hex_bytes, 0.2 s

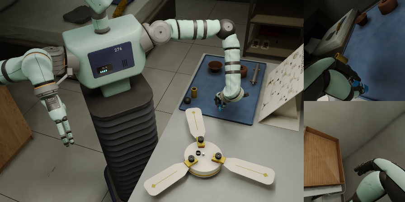R -306 602 559, 0 100 0, 38 0 -93, 81, tips 13 -10 103, 18 89 104, 3 90 105. L 259 1058 1082, 0 100 1, 41 0 -91, 8, tips 13 -30 104, 18 -51 105, 3 -50 105. Base. Camera 1938, -6 67 74, 100 10 0

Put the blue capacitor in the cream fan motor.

8008008008008008000008008008008008008008008008007398AD6EF7FD7FB884FFF8008008007FD80C800800800800800800800
